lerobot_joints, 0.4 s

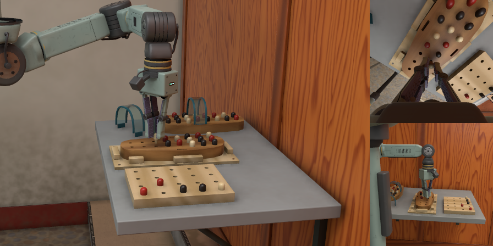R joints -32 105 82 113 73 91 53, 616 -201 75, 0 0 -100, 69 -73 0, 11. Torso joints 585. Camera 483 -1427 465, 15 95 -29, 99 -15 3
{"j1.pos": -31.7, "j2.pos": 104.9, "j3.pos": 81.6, "j4.pos": 113.5, "j5.pos": 73.0, "j6.pos": 91.5, "j7.pos": 53.3, "grip.pos": 9, "t1.pos": 584.9}

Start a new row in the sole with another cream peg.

{"j1.pos": -31.5, "j2.pos": 103.8, "j3.pos": 83.2, "j4.pos": 114.2, "j5.pos": 74.6, "j6.pos": 90.3, "j7.pos": 52.9, "grip.pos": 0, "t1.pos": 584.9}
